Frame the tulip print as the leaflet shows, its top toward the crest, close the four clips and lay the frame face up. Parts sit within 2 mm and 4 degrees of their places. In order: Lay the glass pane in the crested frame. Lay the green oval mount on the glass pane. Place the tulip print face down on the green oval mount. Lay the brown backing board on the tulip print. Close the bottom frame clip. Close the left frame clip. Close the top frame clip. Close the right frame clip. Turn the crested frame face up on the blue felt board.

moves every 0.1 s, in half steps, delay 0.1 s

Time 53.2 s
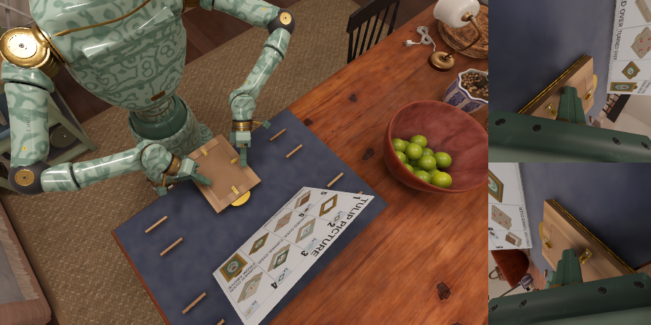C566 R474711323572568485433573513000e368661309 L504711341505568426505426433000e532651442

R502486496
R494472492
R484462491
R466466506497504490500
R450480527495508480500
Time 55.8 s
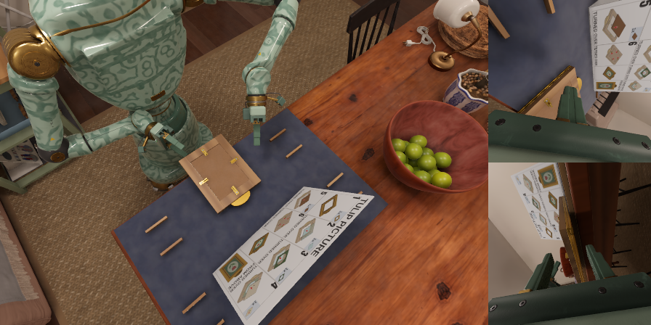C566 R450717355581502442499600501056e346699347 L517694357505564423504423436000e536639460

R531506478498506498500 L573460586490504501500
R531504478 L558468567492502502500
R531504478e525498483 L540480544494500500500
R525504481 L521492521496500500500
R517502487 L506500506
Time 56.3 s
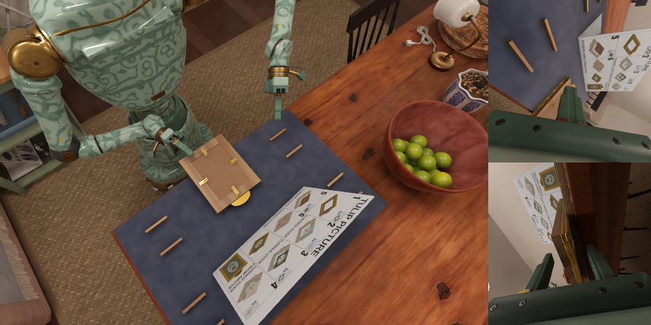C566 R459718348579499439501600500056e355701348 L532684374503558418503418443000e530631488

R508502494
R502502498500500500460 L498504500500500500540
R500502500500500500460 L498504500500500500540
R498502500500500500460 L498504500500500500540
R498504500500500502478 L498502500500500500540
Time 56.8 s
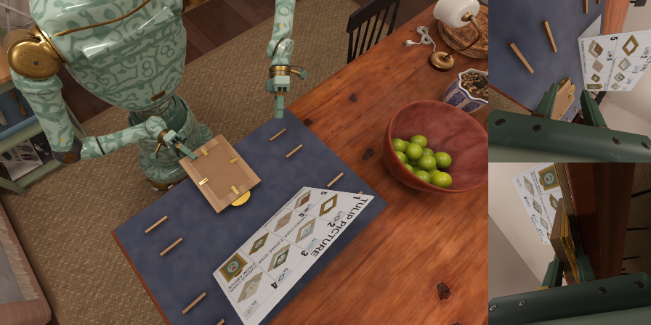C566 R460718347579500439500600500022e356701348 L532684375503557418503418443049e530631488

L500502500500500500540
L498504500500500500522
L498504500
hold
hold
hold
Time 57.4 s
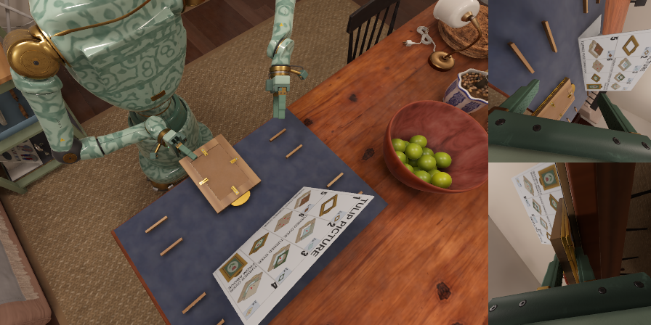C566 R460718347579500439500600499022e356701347 L533684375503557418503418443100e530631488

R500498500
R500488500
R504464496504500504500
R513440489504498508500
R523416477507496516500e516480463
R532396470511496523500e534480458
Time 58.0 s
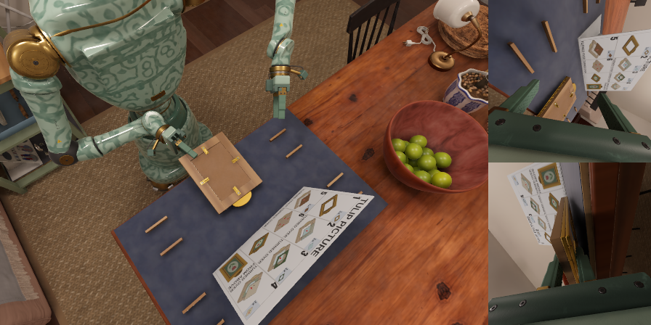C566 R462709346579510440491600504022e355700345 L533684375503557418503418443100e530631488

R536388468513496527500e556482465
R540386468510494531500e582484475
R542388468504488538500e609478478 L498502500
R546390473497480548500e633466479
R549398475483470557500e645442478
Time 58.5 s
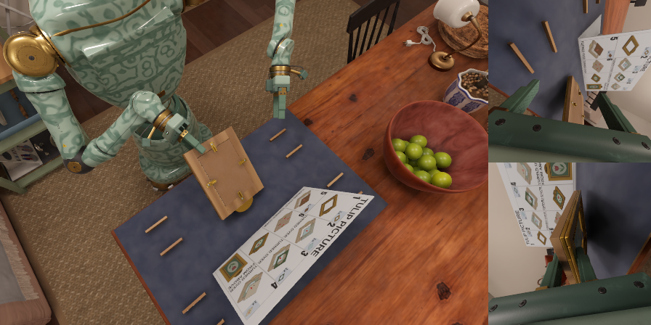C566 R473676336573547450451587510024e380692335 L533684375503557418503418443100e530631488

R555406475468458562500
R560422473457450560500
R562438473451444555500
R555458477447440553500
R549474487445438549500e543420480
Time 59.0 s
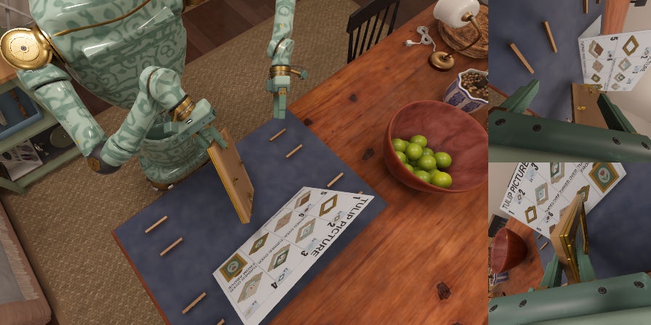C566 R489657329558570458420538453024e408666326 L533684375503557418503418443100e530631488

R538488502443438545500
R531496516442436543500
R523506517440436543500
R519512523440438543500
R513520525436440540500
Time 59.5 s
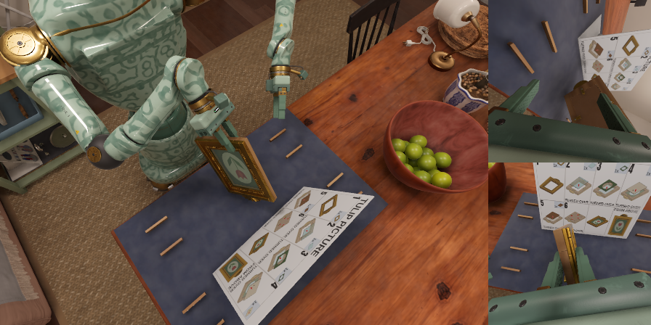C566 R497656331552571453455476414022e414655325 L533684375503557418503418443100e530631488

R507532526432442536500
R495554526428448534500e496506498
R487576525426456532500
R480596527427470522500
R477606525429480510500
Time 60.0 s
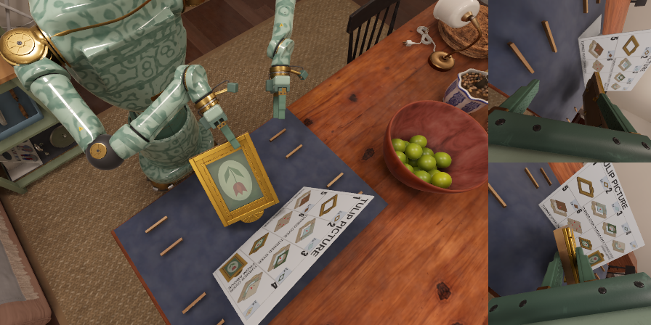C566 R497673338558547434513414450022e413657325 L533684375502557418503418443100e530631488

R473608525442490499500
R471600520456498492500
R477578517468500490500
R485550511478500493500
R492522506
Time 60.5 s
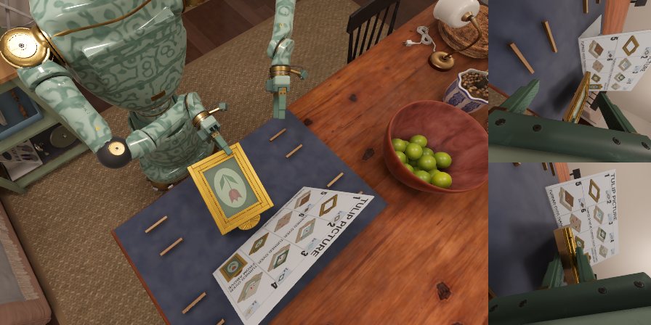C566 R491696342562519424511402484022e412668331 L533684375503557418503418443100e530631488

hold
hold
hold
R498508500492502498500
R496520502
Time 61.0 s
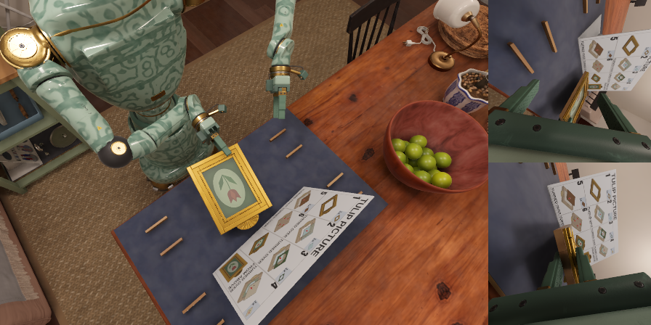C566 R490698343562517423510401486022e412670332 L533684375503557418503418443100e530631488

R494536506492502496500
R492546508490500493500
R492542506
R494532504494502498500
R498520502
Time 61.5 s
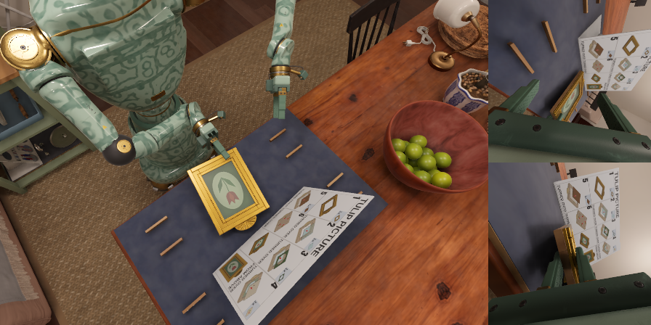C566 R489708344562513423507401489022e412675336 L533684375503557418503418443100e530631488

R498514502
R498510500
R500508500500500502516
hold
hold
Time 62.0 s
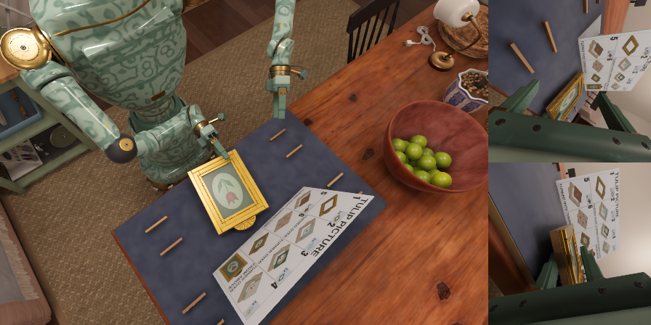C566 R489710344562510422506401492038e412676338 L533684375503557418503418443100e530631488

hold
R500500500502500500509
R500500496506500504500
R502498494511500511517
R506496492519500517500
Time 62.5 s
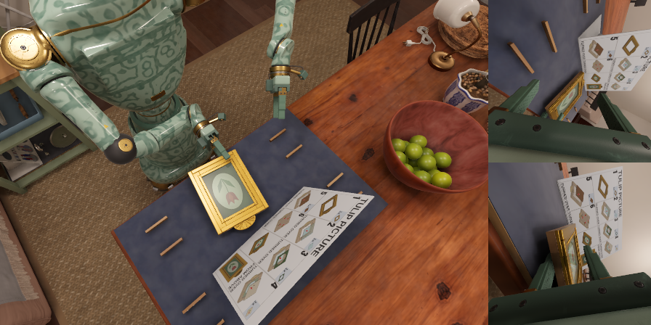C566 R489709343561516423510401487065e412675336 L533684375503557418503418443100e530631488

R507500490527500522506
R506500492529500524500
R504506494529500524500e503462474
R504508496529500522500
R502510496529500524500
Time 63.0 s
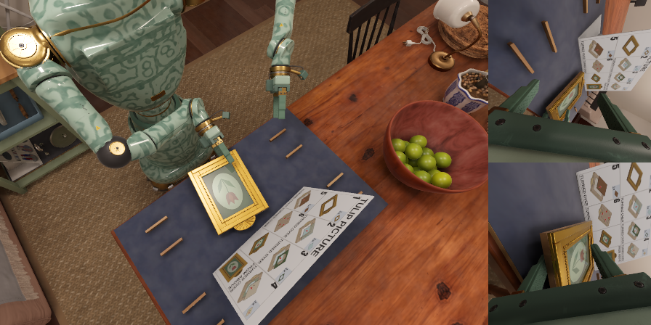C566 R491710342555545430528411464071e412668331 L533684375503557418503418443100e530631488

R500512498529500524500
R498512500527500524500
R496512504527500524500
R494512508527500522500
R489510511523500517500
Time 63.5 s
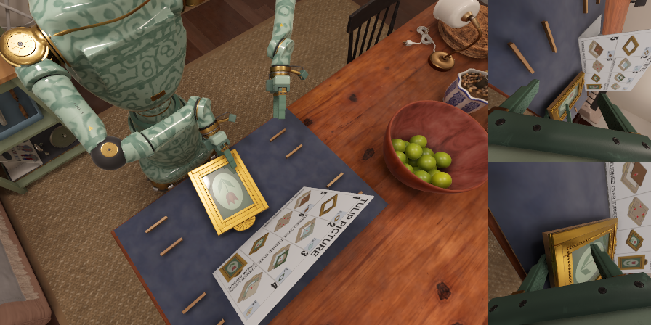C566 R491712342542573446545431443070e412662327 L533684375503557418503418443100e530631488

R485506515515498513503
R481498517
R479484517500500500516
R477458511496502496500
R474434505490502493516
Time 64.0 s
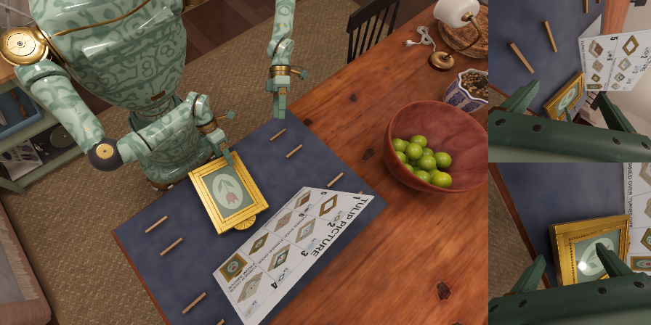C566 R486710346537580453550440437086e411661326 L533684375502557418503418443100e530631488

R470418500486500491500
R470414498487500489508
R476426497488502491500
R484448497492502494500
R492474498
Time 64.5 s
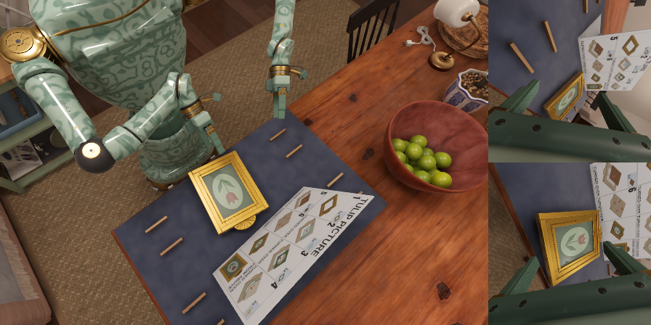C566 R479690346543572446544430443110e410652321 L533684375503557418503418443100e530631488

hold
R500500500498500500500
hold
hold
hold
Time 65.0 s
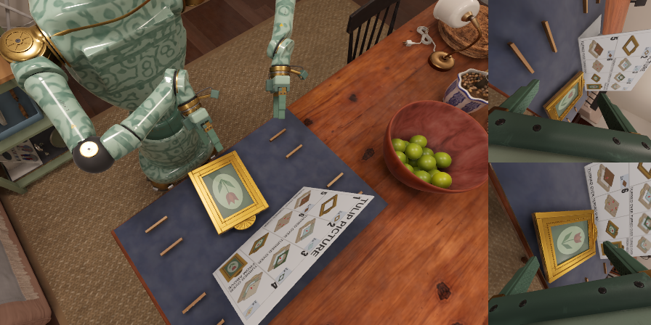C566 R478687346544571445544429444110e410649320 L533684375503557418503418443100e530631488

hold
hold
hold
hold
hold
